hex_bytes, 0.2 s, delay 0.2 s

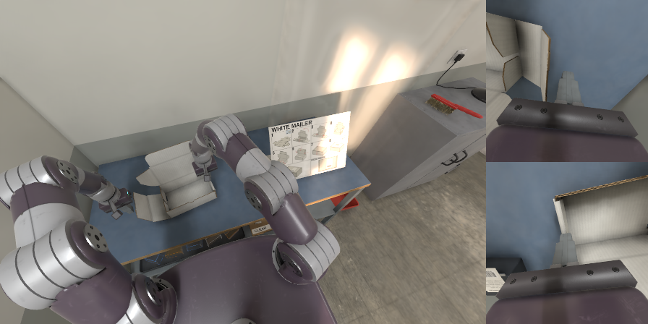R -163 745 468, 0 100 0, -89 0 -45, 0. L -475 745 310, 4 100 4, -89 5 -45, 0. Base. Head -18 53. Camera 835, 0 80 60, 100 0 0

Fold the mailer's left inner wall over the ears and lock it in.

800800800800800800FF18056C77EC9647F47FBDF4800800800800800
